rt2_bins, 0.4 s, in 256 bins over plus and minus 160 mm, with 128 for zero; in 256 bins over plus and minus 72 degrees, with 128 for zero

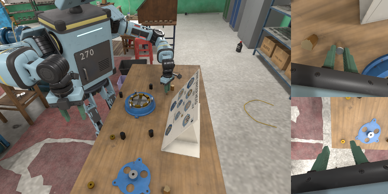R 460 -376 316, 0 0 -100, 70 71 0, 51. L 447 288 42, 0 0 -100, 0 -100 0, 19. Base. Camera 971 -531 745, -53 58 -62, 77 63 -6

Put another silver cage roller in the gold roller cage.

0 128 128 128 128 128 128 138 128 128 143 128 128 128 255 128 128 128
